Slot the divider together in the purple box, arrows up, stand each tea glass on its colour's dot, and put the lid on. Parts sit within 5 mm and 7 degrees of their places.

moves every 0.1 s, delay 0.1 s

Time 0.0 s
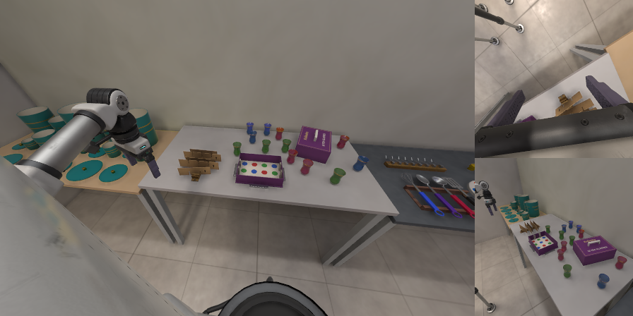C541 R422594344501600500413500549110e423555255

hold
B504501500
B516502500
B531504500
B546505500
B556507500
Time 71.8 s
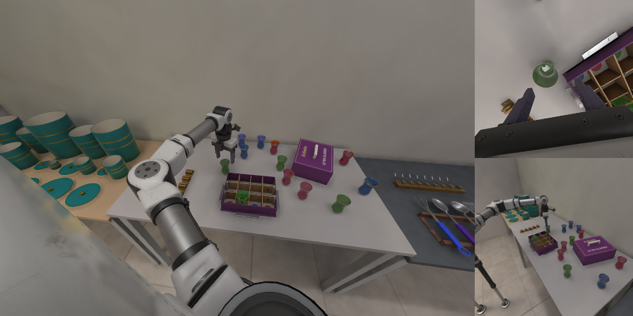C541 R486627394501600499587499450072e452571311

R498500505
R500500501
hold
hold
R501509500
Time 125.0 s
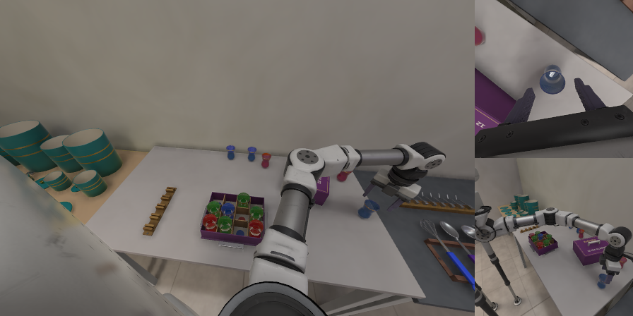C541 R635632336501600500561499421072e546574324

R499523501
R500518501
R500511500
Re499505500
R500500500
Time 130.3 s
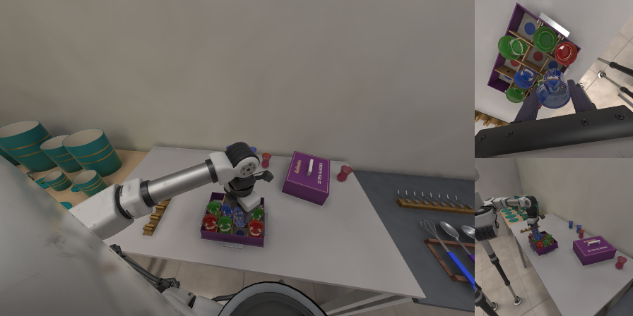C541 R503616316501600500561499420048e425568272

R500518501
R500527501
R500530500
R500533500
R500532500
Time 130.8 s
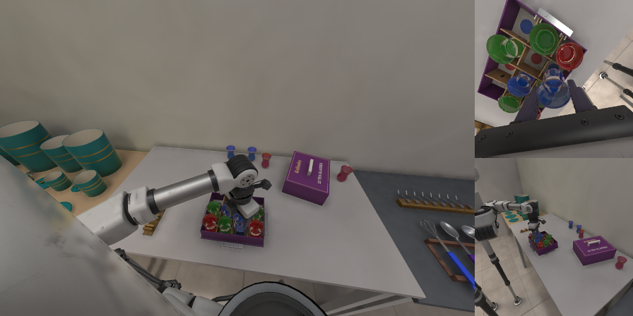C541 R503628316501600500561499421048e425573273

R500528500
R500522500
R500515500
R500511500501500500510
R500506500
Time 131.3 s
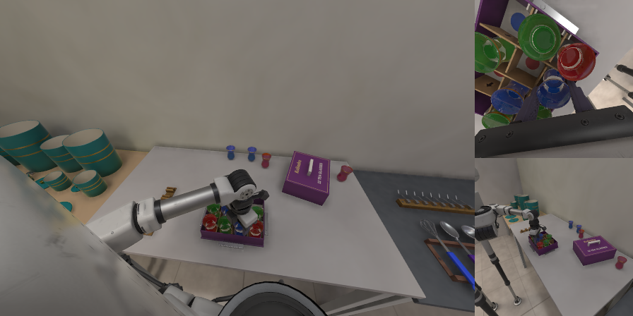C541 R503639316501600500561500421048e424579272

R500502500500500500500
R500500500
hold
hold
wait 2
R500491500
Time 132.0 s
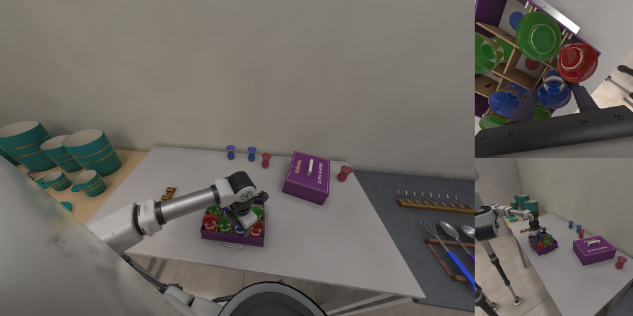C541 R503641316500600500561500421058e424580272

R501481501
R503470507
R506467515500500500514e507487516
R511477530
R516491543
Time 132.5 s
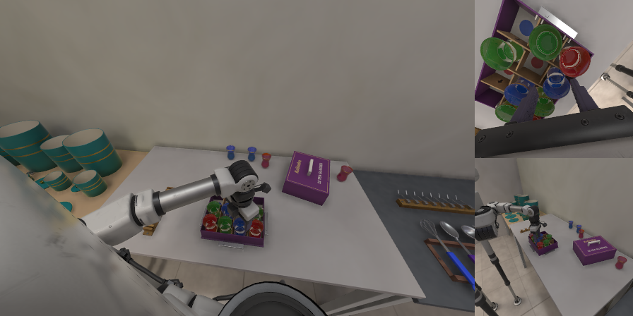C541 R505630319501600500561500421058e426574275

R519499552
R520501553
R520501553
R519502553
R519502553
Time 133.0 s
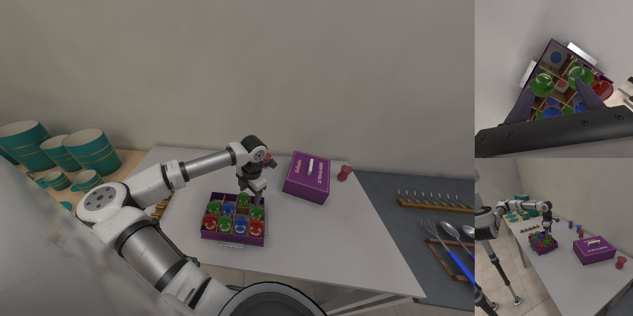C541 R514627343501600499561499421072e437572295

R519502553
R520501553
R519501552501500500500
R518501549
R516502544
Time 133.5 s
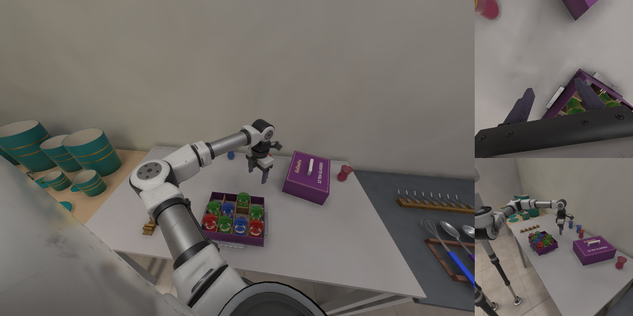C541 R523628369501600499561499421072e453572312

R512502534
R508501523
R503501512
hold
hold
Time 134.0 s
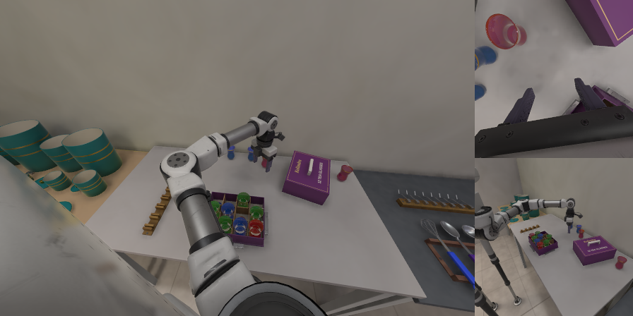C541 R529628384501600499561499421072e465572320

hold
hold
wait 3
B504500500
B516499500
B532499500
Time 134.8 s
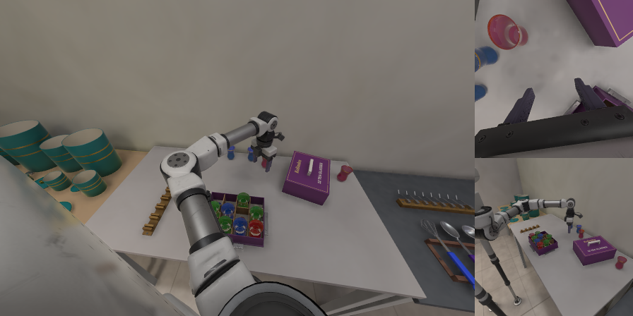C540 R529628384501600500561500421072e465572320

B543498500
B543498500
B532499500
R499498498 B515500500
hold
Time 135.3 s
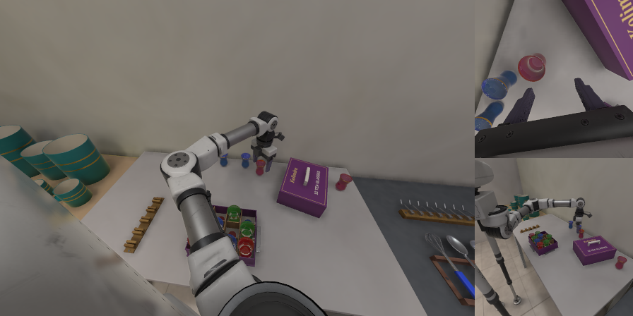C541 R529629384500600500561499421072e464572319

hold
hold
hold
hold
hold
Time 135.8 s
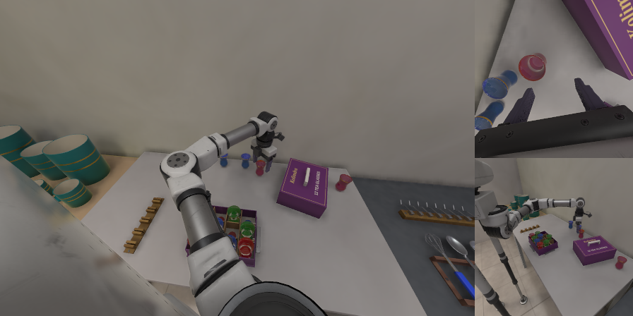C541 R529629384501600500561500421072e465572320

R501498506
R502497513
R503498521
R503500526
R503501524
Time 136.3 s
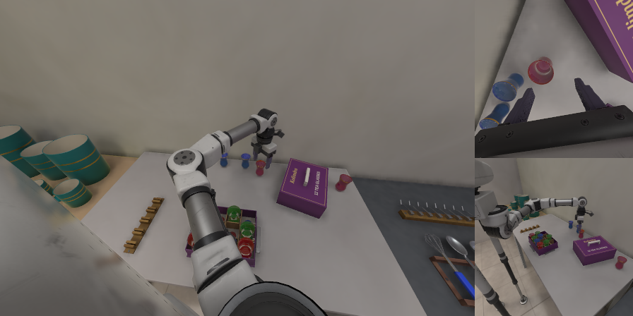C541 R530628390501600500561499421072e469572322

R502501518501500500500
R501501509
hold
hold
hold
R501508500
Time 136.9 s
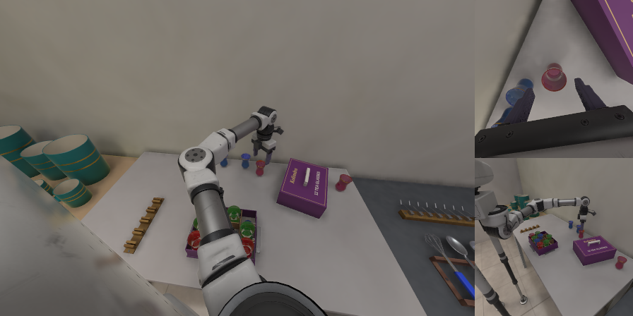C541 R530629396501600500561500421072e475572325

R501517500
R501524500
R501524500
R500522500
R500517500
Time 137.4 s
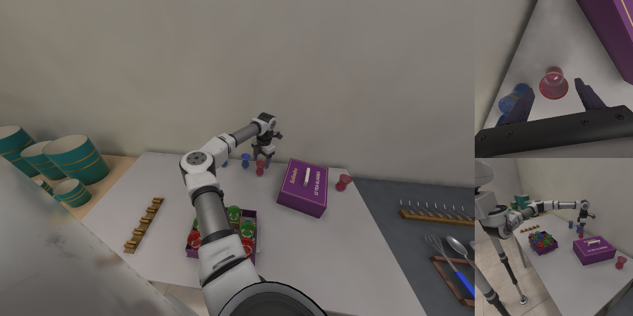C541 R531637396500600500561500421072e475576325

R500509500
hold
R500500500
R500500500500500500471
hold
hold
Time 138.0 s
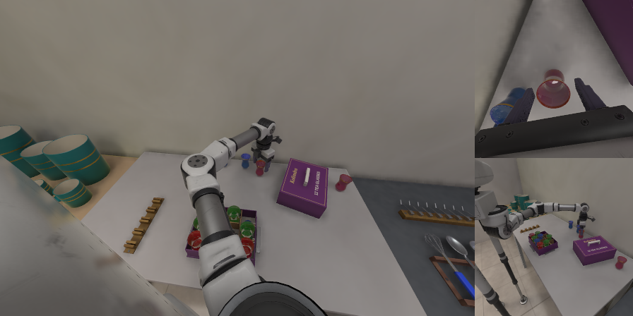C541 R531641396501600500561500421072e475578325

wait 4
R500500500500500500494
hold
hold
R500490500
R498479498
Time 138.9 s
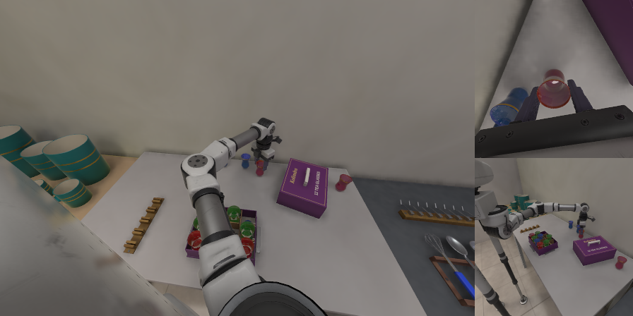C541 R531641396501600500561500421049e475578325

R492468490
R484466478
R475471466
R469480457
R466485452
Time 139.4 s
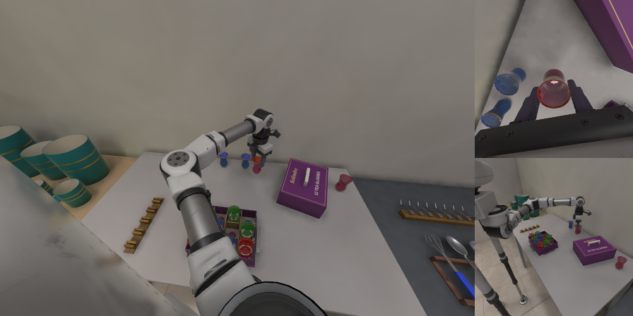C541 R524627386501600501561501421049e465571320

R466486451e455496465
R465485451
R465486452
R465486452
R466487451
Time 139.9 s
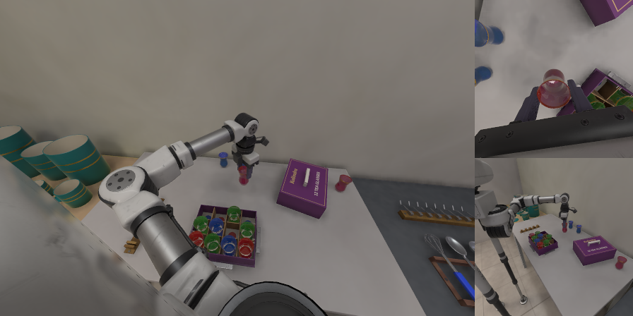C541 R506620362501600502561501421049e443569302

R465490451498500500500
R465493451
R466497453
R469499457
R476501467
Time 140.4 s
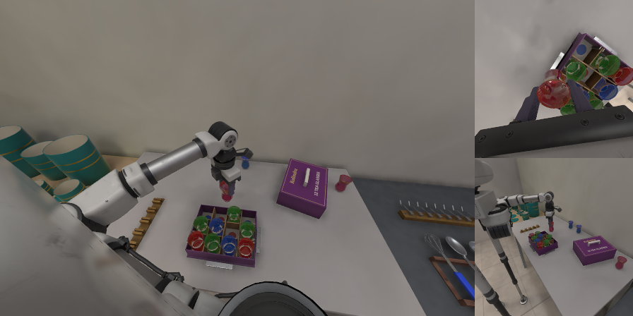C541 R489616339501600501561500421049e427567277

R484501477
R492501489
R497500496
hold
hold
R501508500
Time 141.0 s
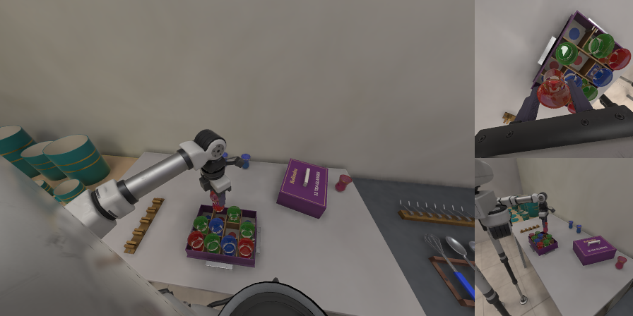C541 R483616330501600500561500421049e422568264

R501518499e499513500
R500527499
R499531500
R500533500
R501533500
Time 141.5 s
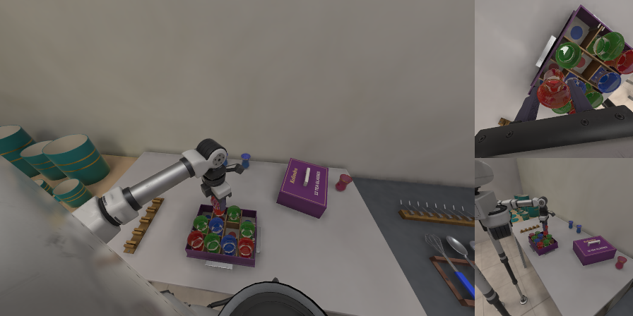C541 R483625330501600500561500421049e422573264

R500528500
R500522500
R500515499
R500511500500500500510
R500506500500500500509
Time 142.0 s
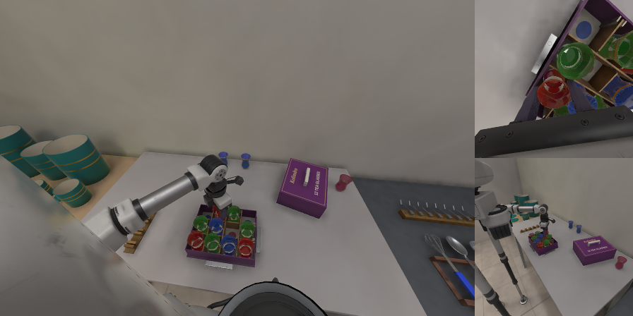C541 R483638330501600500561500421049e422579264

hold
hold
hold
R500500500
hold
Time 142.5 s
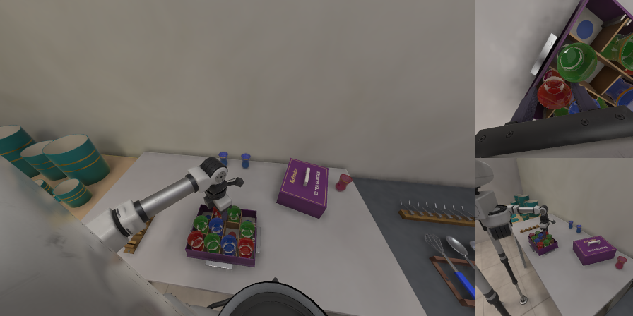C541 R483640330501600500561500421058e422580264

hold
R500491500
R501481501
R503470508
R506468517500500500514
R511477532500501500500
R516490545500502500500
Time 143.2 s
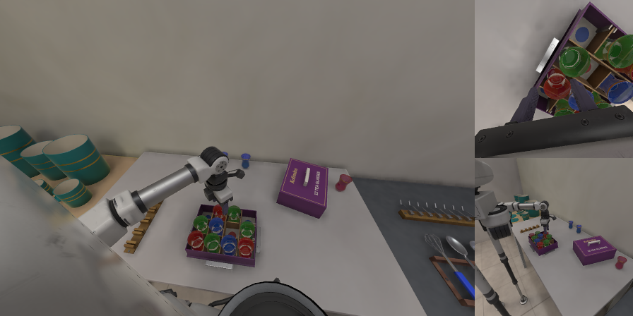C541 R485630333501600500561500421058e423575268

R519499552500502500500
R519501553500502500500e523502547
R518501553501502500500e525503544
R519501554501502500500e529501544
R519501554501502501500e532500543
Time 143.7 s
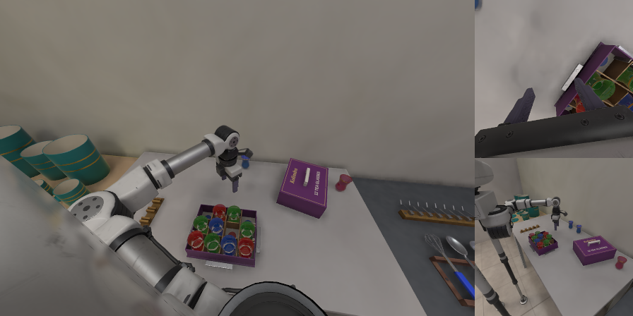C541 R493627358501600499558499419072e433573290

R519501554501502500500
R518501554501502500500
R518502554501502500500
R519501554501502500500
R519501553501502500500
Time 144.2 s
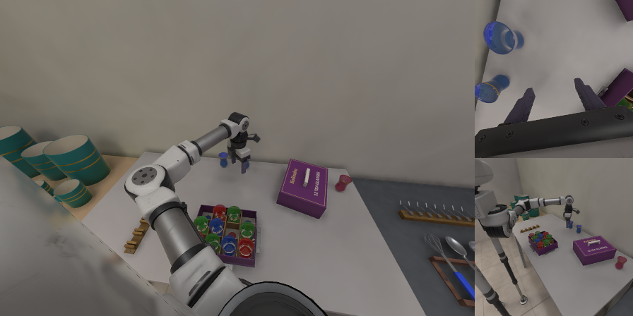C541 R503629384501600499555499417072e451574311

R517500551501502500500
R515500546501502501500
R511500535
R508500524
R502501512
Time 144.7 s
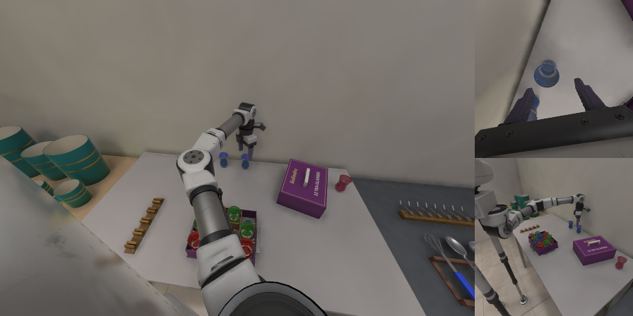C541 R511629407501600499553499415072e475573325

R500501505
R499500501501500500500
hold
R500500500
R500505500
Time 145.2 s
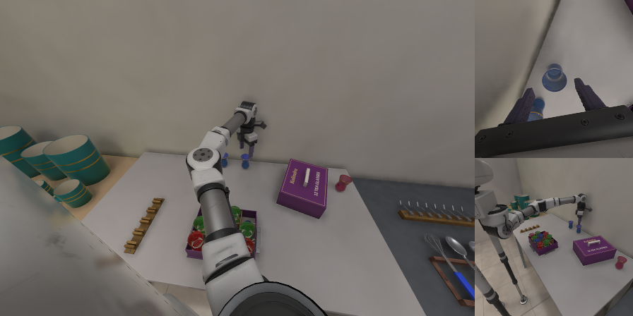C541 R512629410500600500553500415072e479573326

R500514499
R499522499500501500500
R499526499
R500524500
R500520499
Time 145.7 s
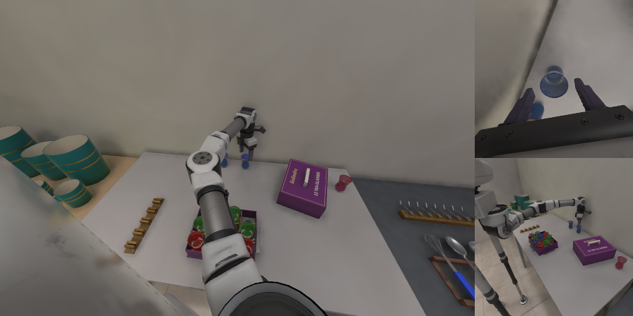C541 R512636410500600500552500414072e478577326

R500514500
hold
hold
hold
R500500500500500500472
hold
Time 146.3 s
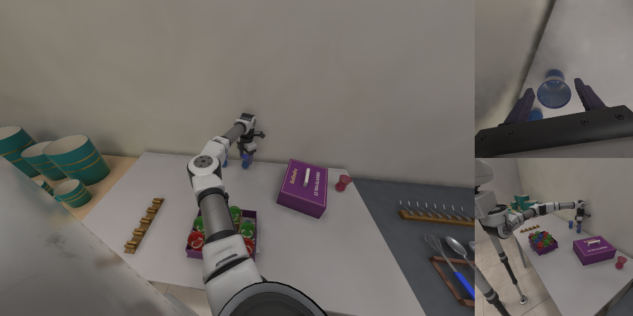C541 R512642410500600500552500414072e478580326

hold
hold
hold
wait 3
R500500499500500499492
hold
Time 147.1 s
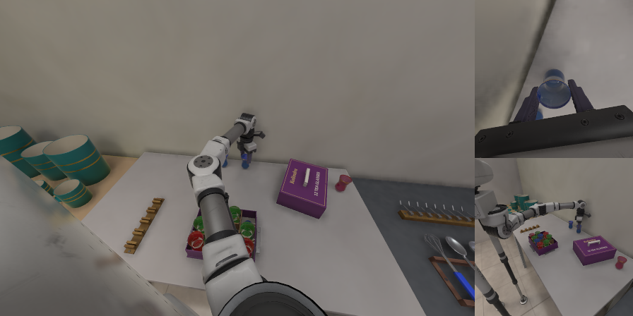C541 R512642410500600500552500414050e478580326

hold
hold
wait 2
R500491500
R500481499
R500470491
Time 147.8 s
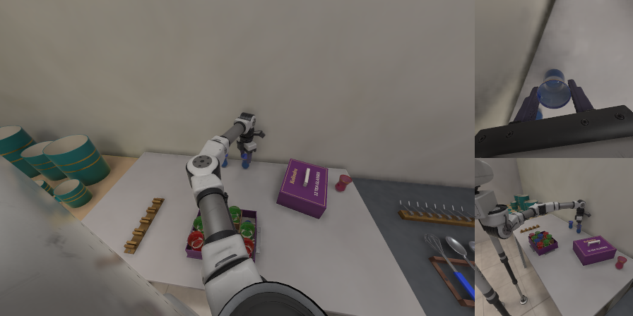C541 R512640410501600500552499414050e478580326

R499467480500499501500
R499472464500498501500
R500481452500498500500
R500488445499498499500
R500488444e462499475
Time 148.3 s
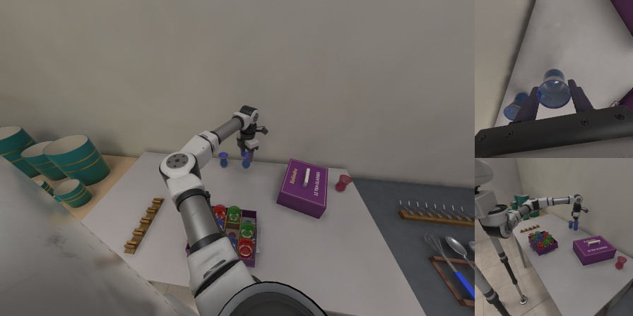C541 R512627395500600501554501416050e465573320

R500488445499498500500e467497475
R500488445499498500500e470496475
R500488445499498500500
R500487445499498500500
R500489444499498500500
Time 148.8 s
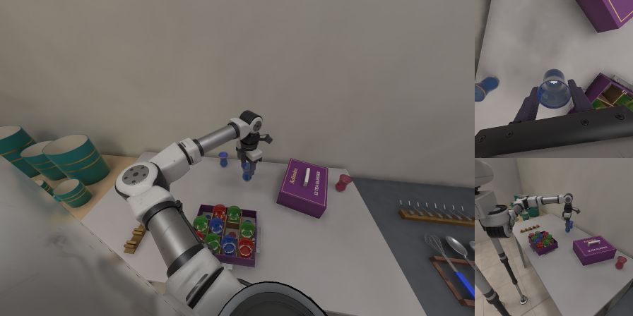C541 R512621367500600501556501417050e447570307

R500489445499498500500
R500491445499498500500
R500493445499498500500
R500497447499498500500
R500499453499498500500
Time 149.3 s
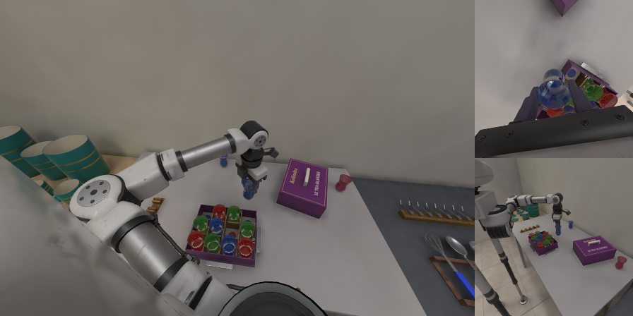C541 R512616340500600501559501419050e436567294

R500500464
R500500476499499499500
R500500488
hold
hold
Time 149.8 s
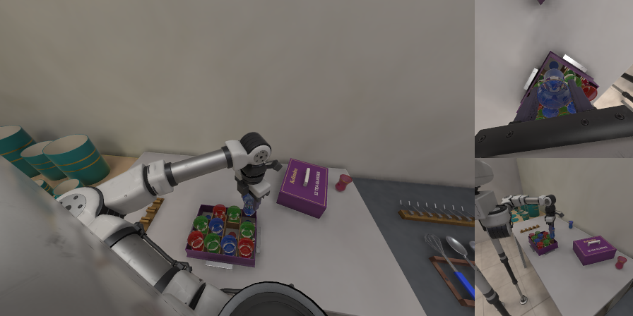C541 R512616326501600500561500421050e431567286

hold
hold
R500509500
R500518501
R500527501e499516501
R500531501e499518501
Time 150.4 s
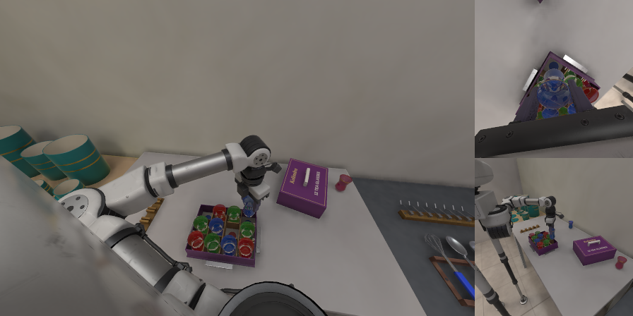C541 R512619327501600500561500421050e431568286

R500533500e500518501
R500532500e501515501
R500527499e499515501
R500522499500500500500
R500516500
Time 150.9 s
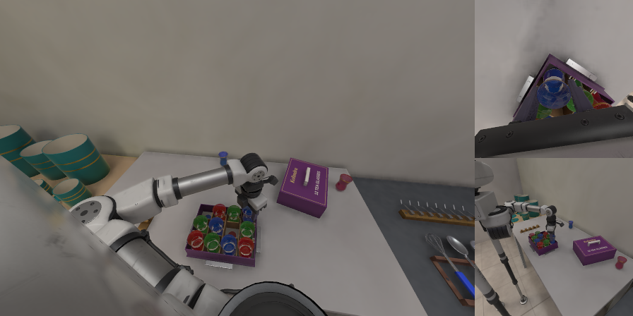C541 R512634327500600500561500421050e431576286

R500512500500500500510
R500506500500500500508
hold
hold
hold
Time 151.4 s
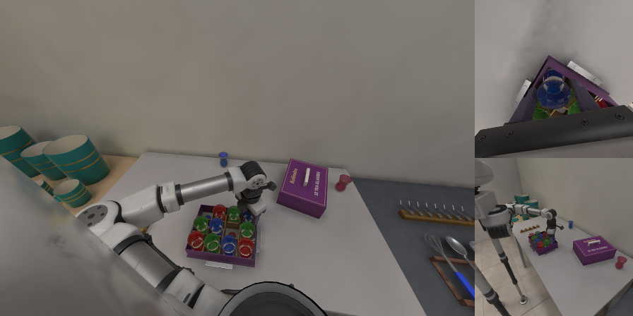C541 R512641327500600500561500421060e431580286

hold
hold
hold
R500489500
R500479502
R497469510
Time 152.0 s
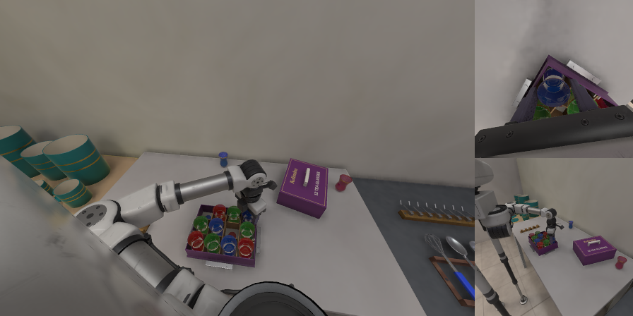C541 R512638327500600500561500421058e431579286

R493468521500500500514
R487478538
R483492550500501500500
R481500556
R480501557
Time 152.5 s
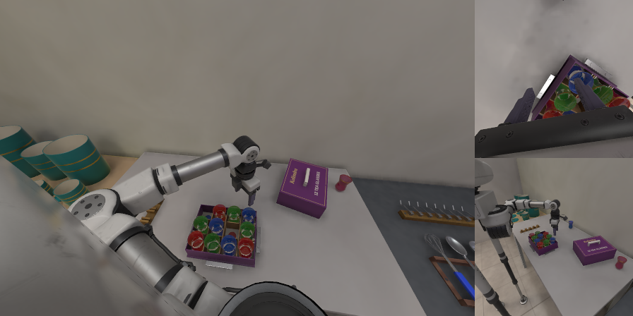C541 R506628343501600500560499420072e433573289

R480501557501501500500
R480501557501502500500
R480501558
R480501558
R480501558501501501500
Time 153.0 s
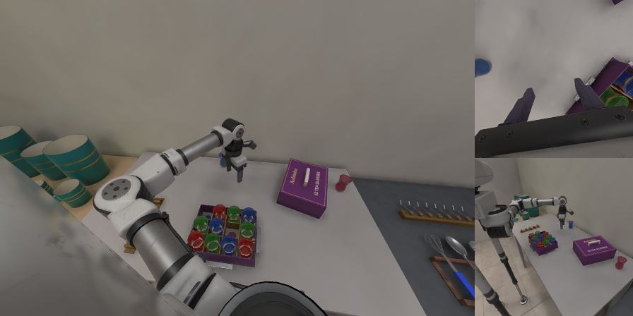C541 R496628371501600499559499419072e440573299

R480501558
R481501558
R481501557501501500500
R481501555
R482501551501501501500
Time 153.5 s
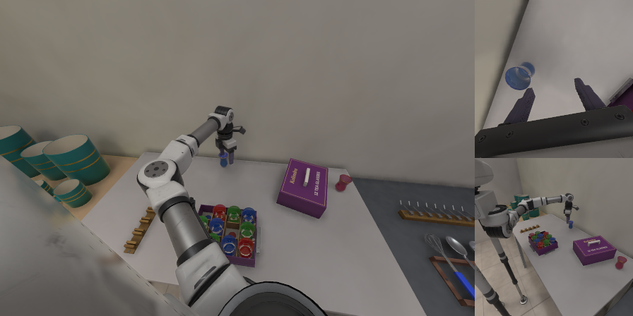C541 R486628399501600499557498418072e454573313

R487501540
R491500527502501501500
R495500514
hold
hold
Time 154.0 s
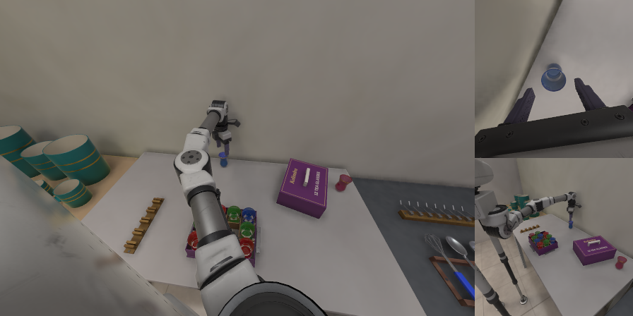C541 R481629414501600500557499418072e472573324

hold
R500509500
R499518499
R499526499
R500526500
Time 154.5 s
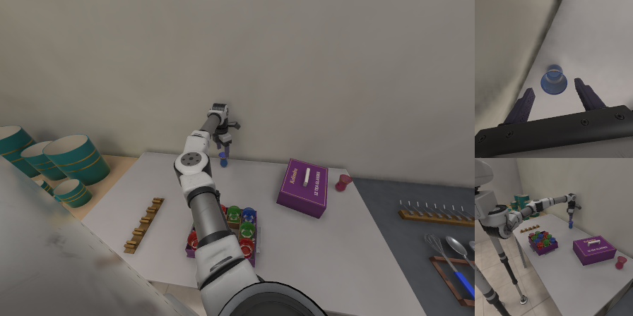C541 R481633413500600500557500418072e472575324

R501523500
R500518500
R500510500
hold
hold
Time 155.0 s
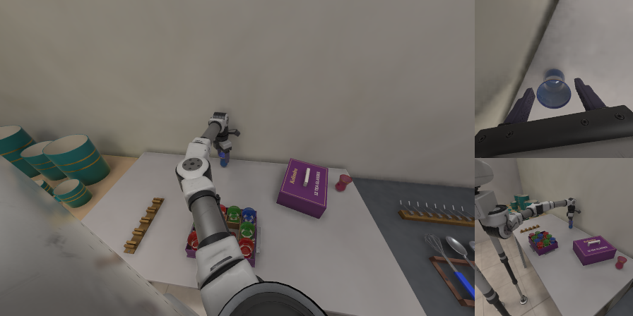C541 R481642413500600500557500418072e472580323

R500500500500500500472
hold
hold
hold
hold
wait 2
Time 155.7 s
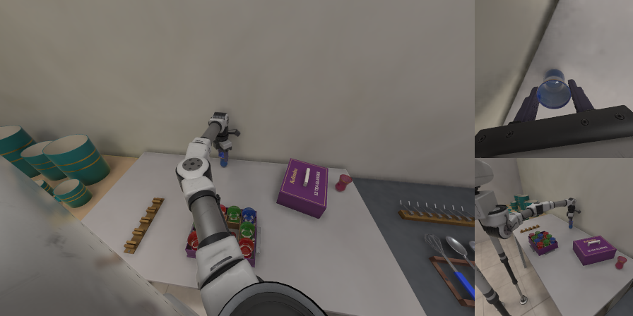C541 R481642413500600500557500418050e472580324

hold
R500500500500500500492
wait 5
R500489500
R499478497
R498468486
R496467472
R493472457499499500500e450490467
R492481446e447494461
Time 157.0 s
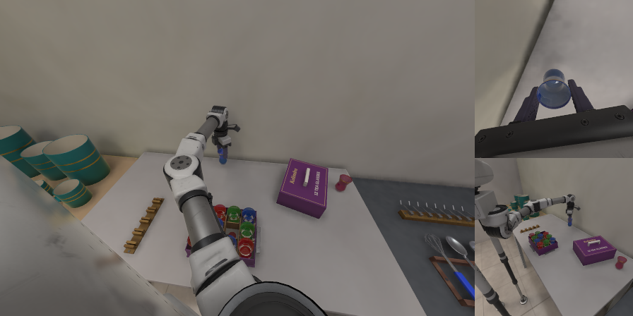C541 R481632408500600501557501418050e463574319

R491486440
R491486439499499499500
R491486439499498499500
R492487439
R492487439499499500500
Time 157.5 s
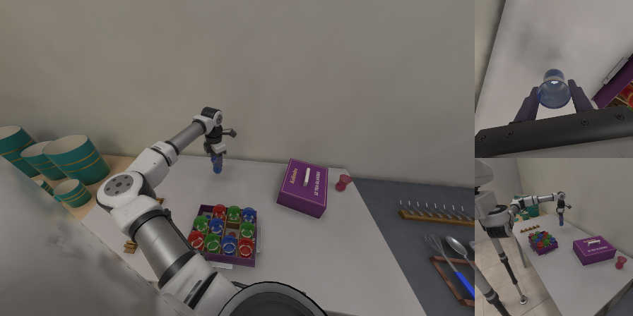C541 R476623381500600501558501419050e439571298

R491487440499499500500
R491489440
R492491440498499499500e479501452
R492495441498498499500
R492498446
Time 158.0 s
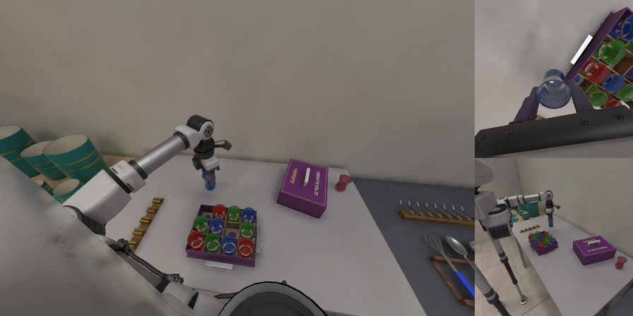C541 R472617351500600501559501420050e425568274

R494500458
R496501471
R499501486
R500500495
R500500499
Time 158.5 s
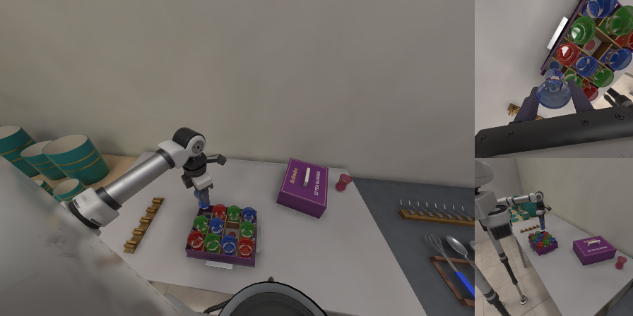C541 R469616332501600500561500421050e421569257

hold
hold
R500508500
R500518500
R500527500
